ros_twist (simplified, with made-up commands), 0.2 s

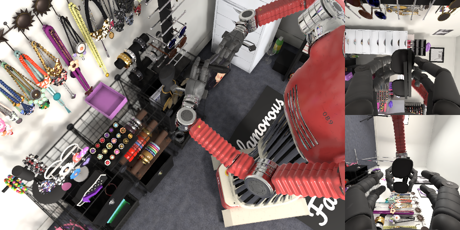R 294 -315 1144, 66 75 2, -7 3 100, 82, tips 18 -49 147, 18 49 146, -18 49 146, -18 -49 146. L 367 -302 1143, -42 -91 -1, 0 -1 100, 46, tips 18 31 146, 18 -31 146, -18 -31 146, -18 31 146. Camera 511 324 2089, 0 -42 -91, -99 13 -6

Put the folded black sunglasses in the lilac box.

right_twist: {linear: {x: 0.000, y: 0.011, z: -0.001}, angular: {x: 0.20, y: 0.27, z: -0.03}}
right_gripper: {position: 0.082}
right_thumb: {thumb_x: 0.000, thumb_y: 0.000, thumb_z: 0.000}
right_index: {index_x: 0.000, index_y: 0.000, index_z: 0.000}
right_middle: {middle_x: 0.000, middle_y: 0.000, middle_z: 0.000}
right_ring: {ring_x: 0.000, ring_y: 0.000, ring_z: 0.000}
left_twist: {linear: {x: 0.000, y: 0.000, z: 0.000}, angular: {x: 0.00, y: 0.00, z: 0.00}}
left_gripper: {position: 0.031}
left_thumb: {thumb_x: 0.000, thumb_y: 0.000, thumb_z: 0.000}
left_index: {index_x: 0.000, index_y: 0.000, index_z: 0.000}
left_middle: {middle_x: 0.000, middle_y: 0.000, middle_z: 0.000}
left_ring: {ring_x: 0.000, ring_y: 0.000, ring_z: 0.000}
